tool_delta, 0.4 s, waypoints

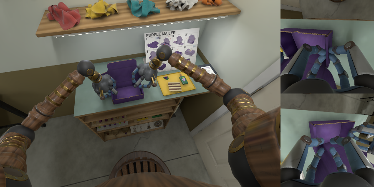R -18 677 513, -51 86 -5, -75 -41 51, 32, tips 0 -27 179, 26 0 180, 0 25 180, -29 0 179. L -196 723 471, 25 96 12, -50 24 -83, 15, tips 0 19 170, 14 -4 168, 3 -15 168, -17 4 169. Base. Head -7 57. Camera 1643, 0 84 54, 100 0 0

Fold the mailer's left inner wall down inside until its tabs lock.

R527528527488504497483t500509500i490500500m500491500r509500500 L500503506501501500485t500496497i489504493m497512493r514496491
